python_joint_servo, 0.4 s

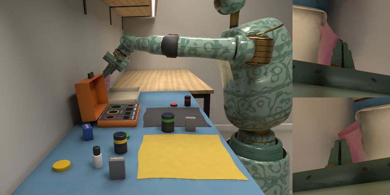R joints 108 26 -83 62 -136 74 -74, 801 -198 922, 64 5 -76, -76 -5 -64, 3. L joints 112 -1 -91 48 -143 81 -54, 782 18 928, 65 4 -76, 75 5 65, 2. Torso joints 170. Base. Camera 452 1104 1087, 10 -96 -24, -99 -10 -3
right.servo_j([1.876, 0.455, -1.454, 1.089, -2.375, 1.287, -1.287])
right.gripper.move(0.003)
left.servo_j([1.952, -0.017, -1.587, 0.839, -2.497, 1.419, -0.951])
left.gripper.move(0.002)
torso.move(0.170)
base.move(0.000, 0.000, 0.000)

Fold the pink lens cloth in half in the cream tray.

right.servo_j([1.877, 0.458, -1.455, 1.095, -2.377, 1.288, -1.284])
right.gripper.move(0.005)
left.servo_j([1.954, -0.015, -1.587, 0.841, -2.497, 1.421, -0.951])
left.gripper.move(0.000)
